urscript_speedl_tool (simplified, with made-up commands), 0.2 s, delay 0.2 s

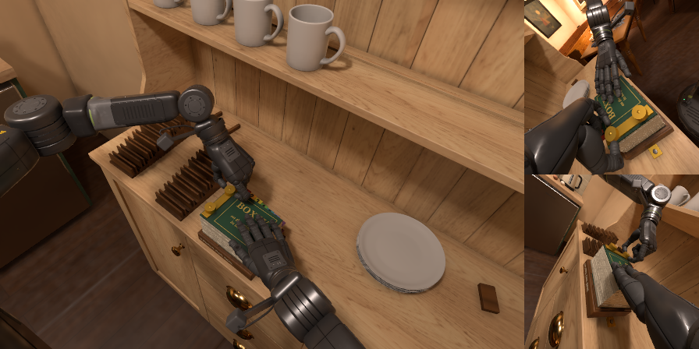R 12 662 309, -9 96 26, -34 -28 90, 31, tips 56 104 74, 27 144 96, 4 154 101, -18 145 98, -40 123 85. L -52 614 470, 0 100 1, -75 -1 67, 18, tips 17 -24 107, 17 -68 108, 6 -45 63, -10 -42 56, -22 -42 51. Base. Camera 726, 2 76 65, 100 -3 0

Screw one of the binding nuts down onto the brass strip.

right: speedl(in_tool([0.000, 0.000, 0.000, 0.00, 0.00, 0.00]), a=5)
right: rq_move(214)
right: set_thumb([0.000, 0.000, 0.000])
right: set_index([0.000, 0.000, 0.000])
right: set_middle([0.000, -0.005, 0.005])
right: set_ring([0.000, 0.000, 0.000])
right: set_little([0.000, 0.000, 0.000])
left: speedl(in_tool([0.001, 0.004, -0.001, 0.03, 0.00, -1.50]), a=5)
left: rq_move(201)
left: set_thumb([0.000, 0.000, 0.000])
left: set_index([0.000, 0.000, 0.000])
left: set_middle([0.000, 0.000, 0.019])
left: set_ring([0.000, 0.002, 0.011])
left: set_little([0.005, 0.000, 0.017])
set_base([0.000, 0.000, 0.00])
